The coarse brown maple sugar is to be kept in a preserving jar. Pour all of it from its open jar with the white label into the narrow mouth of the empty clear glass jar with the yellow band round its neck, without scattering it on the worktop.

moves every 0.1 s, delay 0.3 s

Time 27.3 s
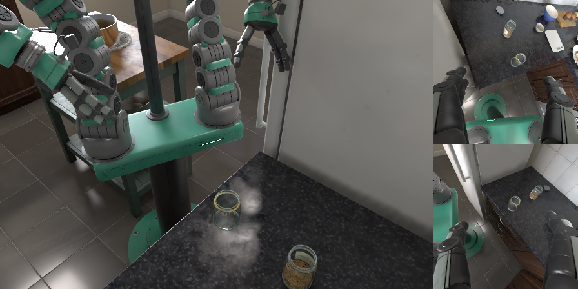C541 R440608404575567502522478405126t500425646i512574647m488574647e370555463 L528608448504577437414470458126t500575645i512426647m488426647e503554551

hold
R503502497
R508504494
R514506489501500499500t500501500i500499500m500499500
R518508484501501498500i500499500m500499500
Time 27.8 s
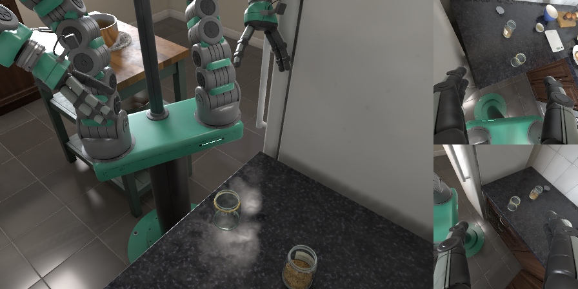C541 R440608404575567502522478405126t500425646i512574647m488574647e370555463 L528608448504577437414470458126t500575645i512426647m488426647e503554551

R524511478502501498500t500502501i500498501m500498501
R531514474502502498500t500507503i500495502m500495502
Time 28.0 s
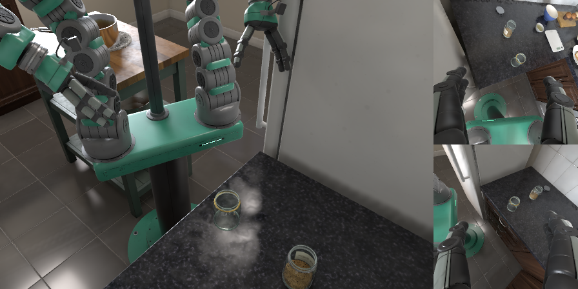C541 R442609402575567502522479405126t500425646i512574647m488574647e371555461 L528608448504577437414470458126t500575645i512426647m488426647e503554551

R537517470502502497500t500502501i500498501m500498501
R539519468502502497500t500508502i500494502m500494502
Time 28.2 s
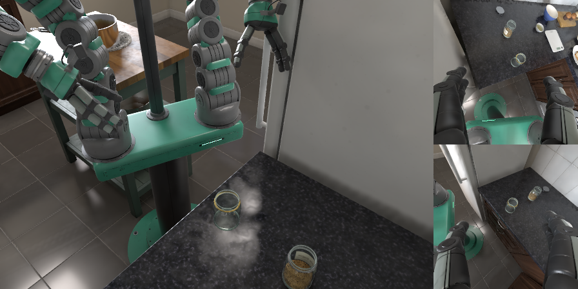C541 R446611398576565503521480404126t500426646i512573647m488573647e372555457 L528608448504577437414470458126t500575645i512426647m488426647e503554551

R539520469502502496500t500498499i500503499m500503499
R539520469501502496500t500506501i500496501m500496501
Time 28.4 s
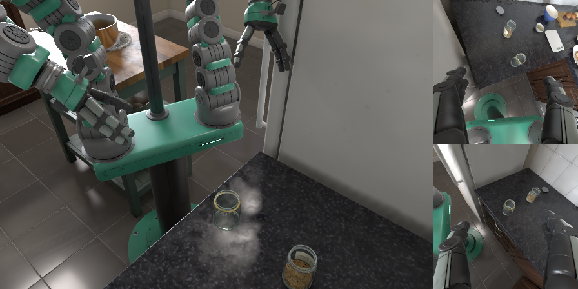C541 R453614393576564503520481404124t500429647i512570648m488570648e375556450 L528609448504577437415470458126t500575645i512426647m488426647e503554551

R538522470502502497500t500497498i500502498m500502498
R539523470502503497500t500501500i500499500m500499500
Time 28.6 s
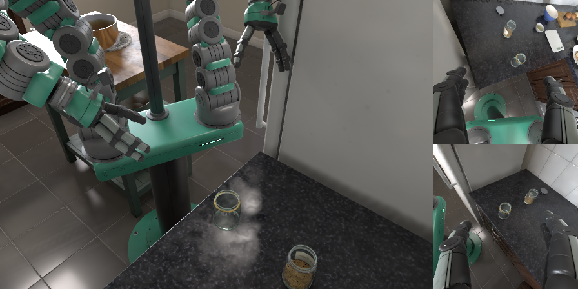C541 R461618386578563504519483403119t500432648i512569649m488569649e379558440 L528609447504577437415470458126t500575645i512426647m488426647e503554551

R539524472502503496500t500508501i500494501m500494501
R539525472502503496500t500500499i500498499m500498499
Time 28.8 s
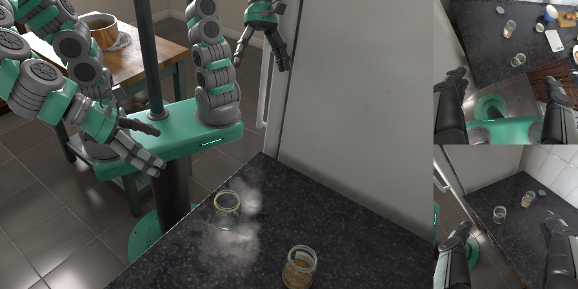C541 R470623380579560505518484403119t500433648i512569648m488569648e383560431 L528609447504577437415470458126t500575645i512426647m488426647e503554551

R538525473503503496500t500499498
R538527473503503496500t500498499i500502499m500502499
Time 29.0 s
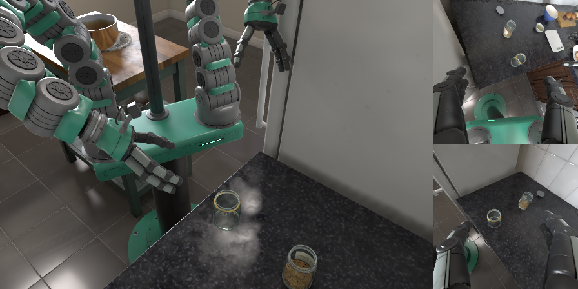C541 R476626375580559505517485403120t500432647i512569648m488569648e388563423 L528609447504577437414470458126t500575645i512426647m488426647e503554551

R538528474502503495500t500510501i500495501m500495501
R538530476502503495500t500501500i500499500m500499500
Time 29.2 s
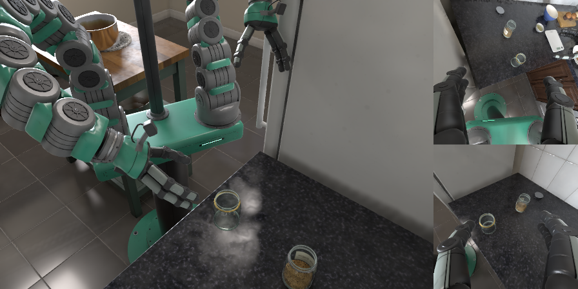C541 R486633368582557505515487402112t500435647i512565648m488565648e393568414 L528609447504577437415470458126t500575645i512426647m488426647e503554551

R537531478503503495500t500507501i500494501m500494501
R537533479503503496500t500497498i500501499m500501499
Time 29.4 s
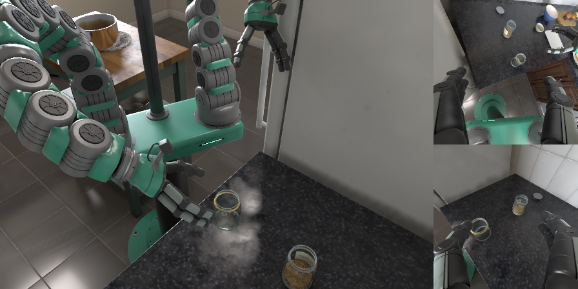C541 R494638363584554506513490401115t500434647i512566647m488566647e398573406 L528609448504577437415470458126t500575645i512426647m488426647e503554551

R536535482503503496500t500499499i500499499m500499499
R536536483503503495500t500502500i500498500m500498500
